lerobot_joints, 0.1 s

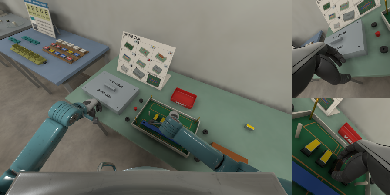R joints 12 17 -50 104 -18 -90 80, 381 -134 41, 0 0 -100, 86 -50 0, 35, tips 15 22 124, 24 73 125, 6 73 125. L joints -1 31 -15 123 13 -76 28, 396 253 127, 0 0 -100, -100 1 0, 34, tips 15 -22 124, 24 -71 125, 7 -71 125. Torso joints 459. Base. Head 0 53. Camera 102 0 667, 60 0 -80, 0 -100 0
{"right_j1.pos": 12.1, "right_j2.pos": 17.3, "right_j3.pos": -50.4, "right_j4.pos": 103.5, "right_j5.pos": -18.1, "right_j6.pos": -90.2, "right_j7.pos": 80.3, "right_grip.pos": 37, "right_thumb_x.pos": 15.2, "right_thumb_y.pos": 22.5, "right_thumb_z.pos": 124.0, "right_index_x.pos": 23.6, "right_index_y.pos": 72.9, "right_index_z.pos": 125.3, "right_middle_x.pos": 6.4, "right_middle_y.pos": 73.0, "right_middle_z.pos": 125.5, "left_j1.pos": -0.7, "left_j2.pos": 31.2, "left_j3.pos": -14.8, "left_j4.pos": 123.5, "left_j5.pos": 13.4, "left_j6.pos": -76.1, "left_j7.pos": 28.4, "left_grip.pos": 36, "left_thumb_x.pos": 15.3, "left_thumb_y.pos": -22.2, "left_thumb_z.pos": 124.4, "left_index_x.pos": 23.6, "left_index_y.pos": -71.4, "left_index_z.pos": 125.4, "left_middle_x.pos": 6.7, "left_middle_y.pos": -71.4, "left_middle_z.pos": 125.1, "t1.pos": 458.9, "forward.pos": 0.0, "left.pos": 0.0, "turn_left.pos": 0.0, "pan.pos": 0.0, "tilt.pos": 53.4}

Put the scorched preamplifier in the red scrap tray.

{"right_j1.pos": 12.5, "right_j2.pos": 17.6, "right_j3.pos": -49.9, "right_j4.pos": 105.3, "right_j5.pos": -17.5, "right_j6.pos": -91.6, "right_j7.pos": 79.2, "right_grip.pos": 21, "right_thumb_x.pos": 16.2, "right_thumb_y.pos": 34.3, "right_thumb_z.pos": 122.0, "right_index_x.pos": 22.8, "right_index_y.pos": 65.1, "right_index_z.pos": 124.2, "right_middle_x.pos": 6.2, "right_middle_y.pos": 66.7, "right_middle_z.pos": 123.3, "left_j1.pos": -0.7, "left_j2.pos": 31.2, "left_j3.pos": -14.8, "left_j4.pos": 123.4, "left_j5.pos": 13.4, "left_j6.pos": -76.1, "left_j7.pos": 28.4, "left_grip.pos": 35, "left_thumb_x.pos": 15.1, "left_thumb_y.pos": -22.3, "left_thumb_z.pos": 124.4, "left_index_x.pos": 23.5, "left_index_y.pos": -71.2, "left_index_z.pos": 125.3, "left_middle_x.pos": 6.7, "left_middle_y.pos": -71.4, "left_middle_z.pos": 125.1, "t1.pos": 459.0, "forward.pos": 0.1, "left.pos": 0.2, "turn_left.pos": 0.0, "pan.pos": 0.0, "tilt.pos": 53.4}
